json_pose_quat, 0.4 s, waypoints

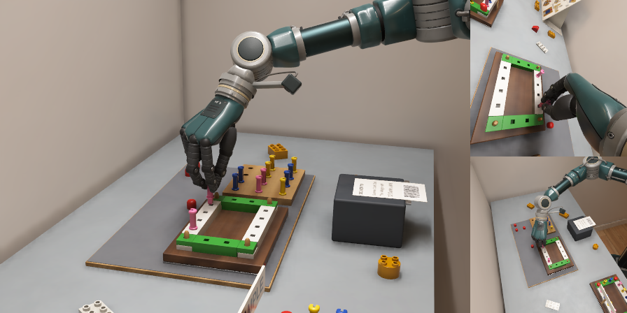R 276 -659 82, 4 -2 -100, 99 15 4, 0, tips 15 39 124, 24 52 125, 6 54 125, -10 43 56, -22 42 51. Base. Camera 829 74 443, -60 -73 -33, -77 64 0
{"arm": {"position": [0.276, -0.659, 0.082], "rotation": [0.024, 0.652, 0.758, 0.005], "gripper": 0.000, "thumb": [0.015, 0.039, 0.124], "index": [0.024, 0.052, 0.125], "middle": [0.006, 0.054, 0.125], "ring": [-0.010, 0.043, 0.056], "little": [-0.022, 0.042, 0.051]}, "base": [0.000, 0.000, 0.000]}

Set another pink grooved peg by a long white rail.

{"arm": {"position": [0.275, -0.660, 0.071], "rotation": [0.023, 0.652, 0.758, 0.005], "thumb": [0.016, 0.046, 0.122], "index": [0.022, 0.048, 0.124], "middle": [0.005, 0.049, 0.123], "little": [-0.021, 0.041, 0.051]}}
